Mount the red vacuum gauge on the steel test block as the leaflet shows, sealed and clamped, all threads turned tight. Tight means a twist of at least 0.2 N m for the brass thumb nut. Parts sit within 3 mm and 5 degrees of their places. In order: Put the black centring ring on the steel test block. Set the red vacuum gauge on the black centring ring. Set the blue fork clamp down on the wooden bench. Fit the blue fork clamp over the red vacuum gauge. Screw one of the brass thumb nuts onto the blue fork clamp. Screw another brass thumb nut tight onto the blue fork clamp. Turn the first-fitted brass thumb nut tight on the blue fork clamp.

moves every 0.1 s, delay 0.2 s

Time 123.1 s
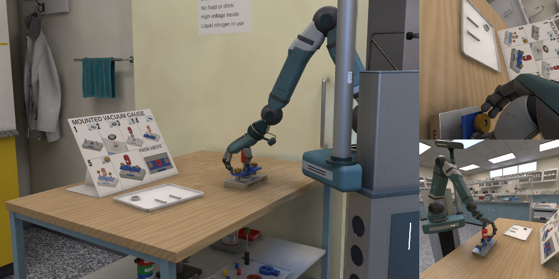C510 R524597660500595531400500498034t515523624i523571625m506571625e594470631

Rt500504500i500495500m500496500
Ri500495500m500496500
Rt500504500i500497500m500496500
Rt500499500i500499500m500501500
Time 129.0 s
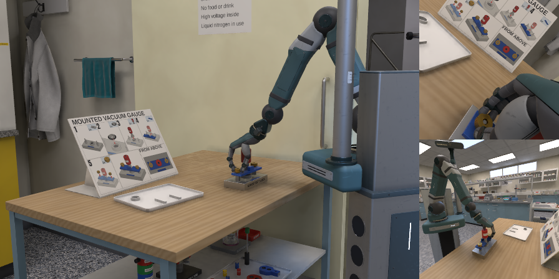C510 R524597660492599489418500558017t514531623i524562626m507563624e594470634

hold
R502501502497505502500
R502502502495509504500
R502502502496508503500
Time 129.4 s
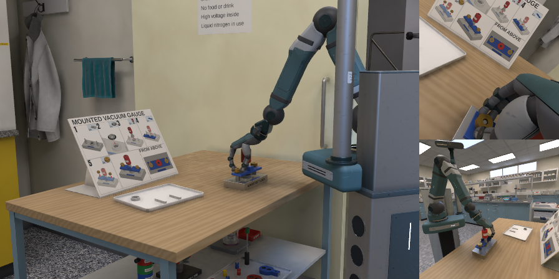C510 R524597660488598486422500563017t514531623i524562626m507564624e594470634

hold
Rt512529488i497483493
hold
R501501502500500499500t509522492i498487495m499490496
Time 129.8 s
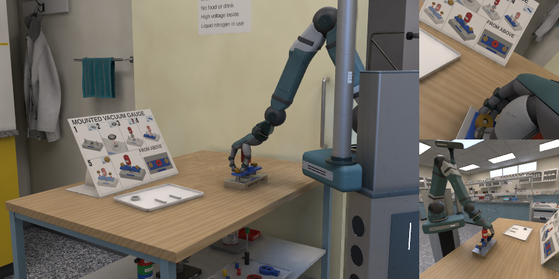C510 R524598660483597483428500569017t514531623i524562626m507564624e594470634

R500500501503495497500t503508498i499496499m499496499
R500499500507489495500t500499500i500501500m500501500
R499499500509486493500t500497500i499503500m500503500
R499499499509485493500t500495500i499505500m501505500
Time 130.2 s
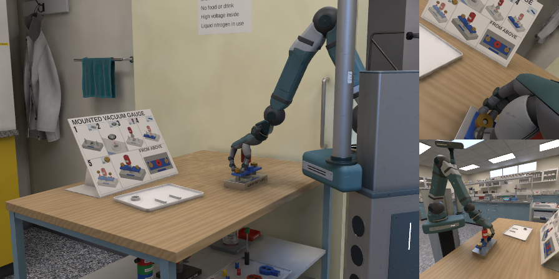C510 R524597660487598485424500565018t514530624i524563626m507564624e594470634

R499499499509485494500t500492500i499509499m500509500
R499499498509485495500m500505501
R499500498510484496500t501497501i500504500m499501501
R499500498510484496500i500500501
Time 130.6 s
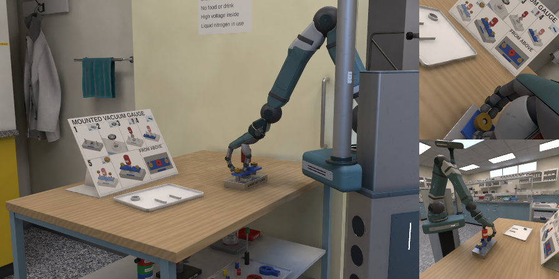C510 R524597661498600496412500547032t514524624i523570625m507572624e594470633

R499500498510484496500m500499500
R499500498510485497500i500499500
R500500497511485498500
R500500497511484498500
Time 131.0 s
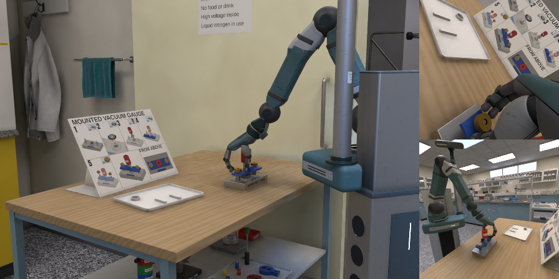C510 R524597660503599511403500526034t515522625i523572626m506571625e594470632

R500500497511485499500
R501501498511486499500
R501501499507491500500
R500500499
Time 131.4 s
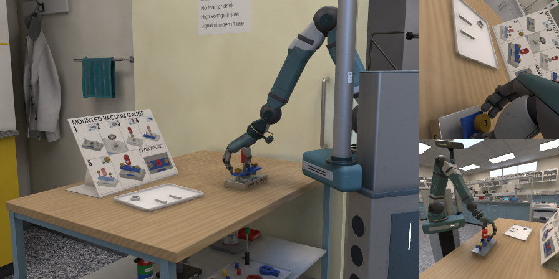C510 R524597660501596527400500504034t515522625i523571626m507571625e594470632

hold
R500500500500500500500
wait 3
Rt500506500i501495500m500495500
hold
Rt500506500i500494500m500495500
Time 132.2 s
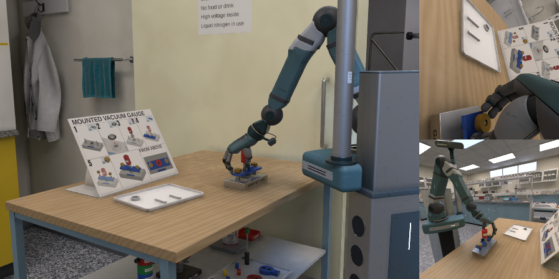C510 R524597660500595531400500498034t515522625i523571626m507571625e594470631

Rt500505500i500494500m500495500
Rt500505500i500494500m500495500
Rt500500499i500494500m499500500
Rt501508498i499496499m499497499
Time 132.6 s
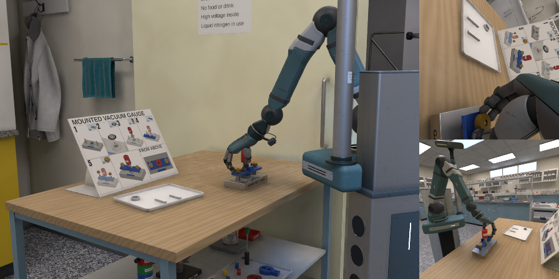C510 R524597660500595531400500498022t515528625i524565626m507565625e594470631

Rt502520494i498491497m499492497
Rt503530488i497486494m500487494
Rt503532487i497484494m500486494
Rm500486494
hold
Ri498484494
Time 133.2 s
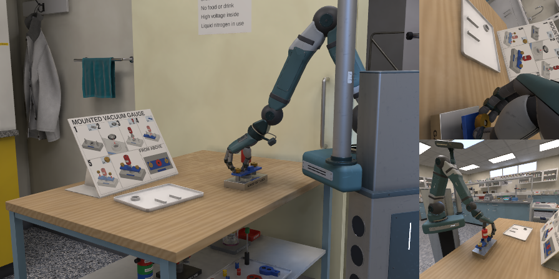C510 R524597660500595531400500499017t515531624i524563625m507563625e594470631

R500500501499502500500
R500500501497504500500
R500500501495506500500
R500500501495506500500
R500500501495506500500
R500500501496506500500
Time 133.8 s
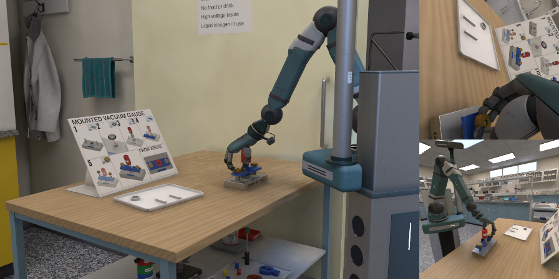C510 R524597660501596527400500504017t515531624i525562625m507563625e594470632

R500500501496506501500
R500500501496506501500
R500500501497504500500t506531487m499485493
hold
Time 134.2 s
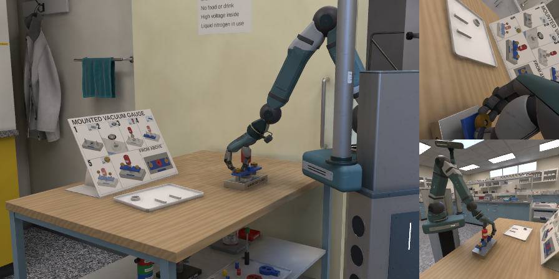C510 R524597660502598521401500512017t513531624i525561625m507563625e594470632

hold
R500500501497505501500
R500500502494509501500t508531487
R500500501495507501500
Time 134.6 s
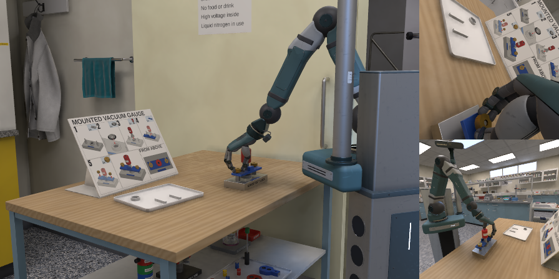C510 R524597660503598518401500515017t513531624i525561625m507563625e594470632

R500500501498503500500
hold
Rt510532487
R500500501499501500500
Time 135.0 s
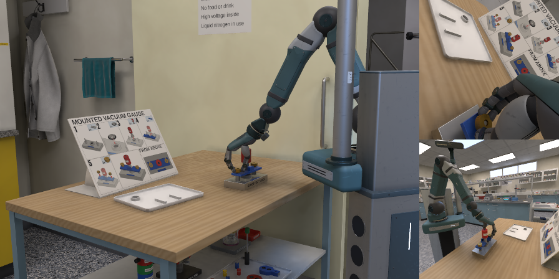C510 R524597660503599512403500524016t512531624i525561625m508563625e594470632

R500500501496505501500
R501500502494509502500
R501500502495507502500
Rt512532486m498484493
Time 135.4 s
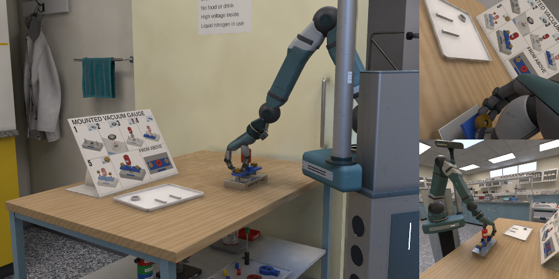C510 R524597660503600509404500528016t512531624i525561625m508564625e594470632

R500500501499501500500
hold
hold
R501500502497506501500t514532486
R501499503494510502500
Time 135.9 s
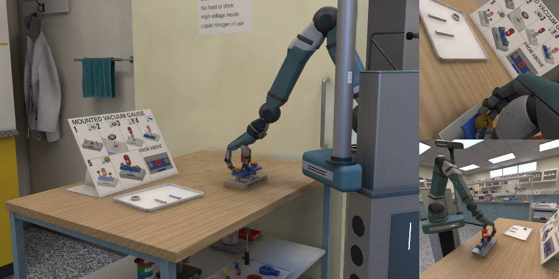C510 R524597660502600506405500532016t511531624i525560625m507564625e594470633

R501500502495508502500
hold
Rt516532486
hold
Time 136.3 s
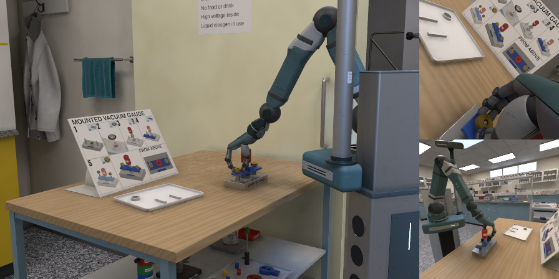C510 R524597660500600501408500540016t511531624i525560625m507564625e594470633

R501500502499502500500
R501500502497506501500
R501500503495509503500t517532486
R501500503496508502500
R501500502498504501500t518533485i496485494
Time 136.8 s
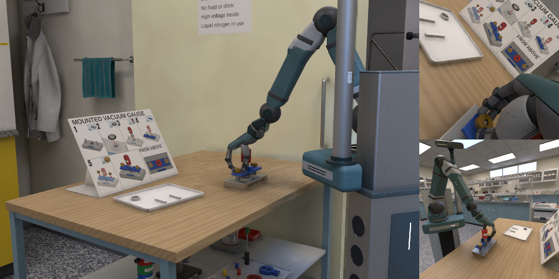C510 R524597660500600499410500543016t511531624i525560625m507564625e594470633

hold
hold
R502500502503495498500t500519492i497491496m498487495
R504499500507489496500t493488506i500499500m500499500
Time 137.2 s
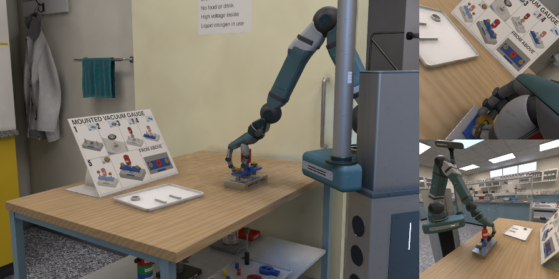C510 R523597660497600495412500548010t526537623i524559625m507564625e594470633

R504499499510485496500t492479508i502504501m501506502
R504500499509486496500t492477507i502506501m501508501
R504501499506491497500t491475507i501508501m501509501
Rt489466507i500510501m500508501
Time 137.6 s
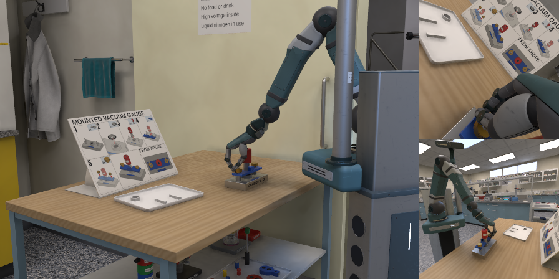C510 R523597660500600504407499536000t529551617i524558624m507560624e594470633

Rt487463506m499505500
Rt484460505i499505500m499502500
Rt481461504
Rt480462503
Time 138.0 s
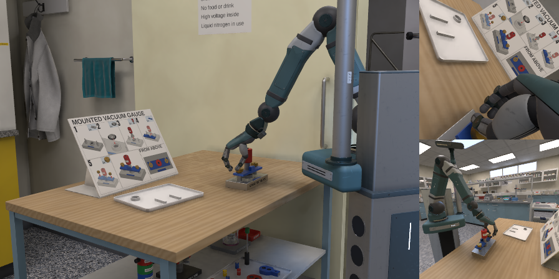C510 R522596660502600509404499529015t529540619i524569626m507571625e594470632

Rt486490500i500501500
Rt500513500
Rt505519501
Rt506515500
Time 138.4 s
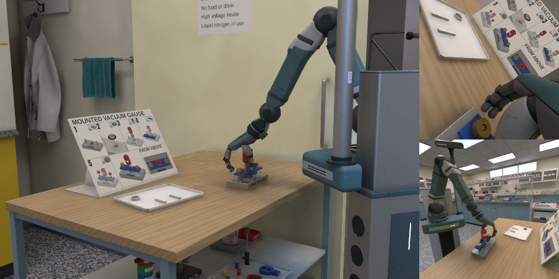C510 R524597661503600508404500529054t510502624i524571625m506571625e594470633

hold
R499497500
R498489502
R494483507t501503500
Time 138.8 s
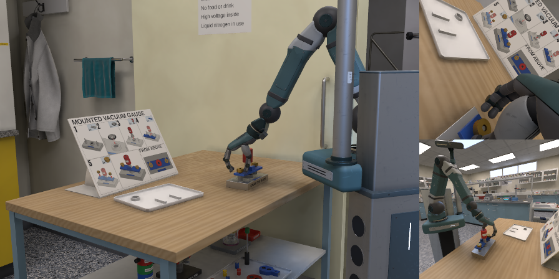C510 R524597661503600509404500529036t514520624i524571625m506571625e594470633

R486487515501501500500
R481495524502501500500
R478499535503501499500t499500500
R483499542504501499500t500499500
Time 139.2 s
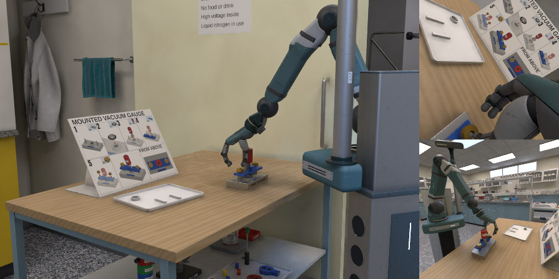C510 R521592663503600509404500529034t515522624i524571625m506571625e596469632

R497499546506500499500
R514500543508500498500
R531500533508499498500
R542499520507499498500
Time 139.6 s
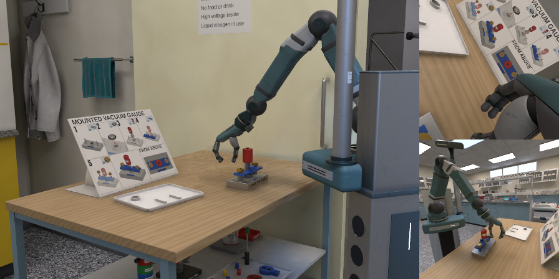C510 R515592679505599515405500530034t515522624i524571625m506571625e591473638

R547499504506500498500
R545500494504500499500
R537500490502500499500
R526500492
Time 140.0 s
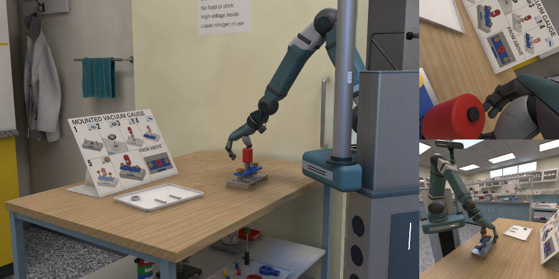C510 R530592688507597524405500530034t515522624i524571625m506571625e598470639

R513500496500500499500
hold
hold
R500507501
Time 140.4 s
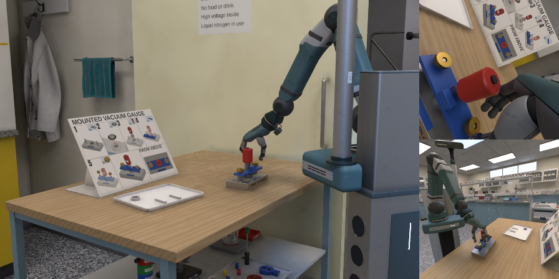C510 R541592684508596527405500530034t515522624i524571625m506571625e604467635

R501513501
R500514501
R500511501
R501506500
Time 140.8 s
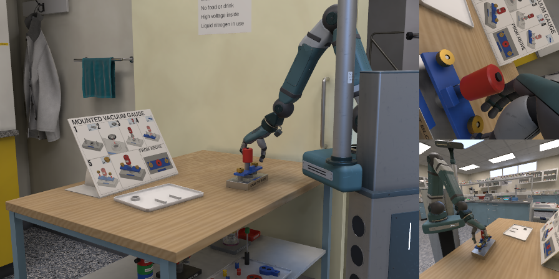C510 R541594685509596527405500530034t515522624i524571625m506571625e602468637

hold
R500500500
hold
hold
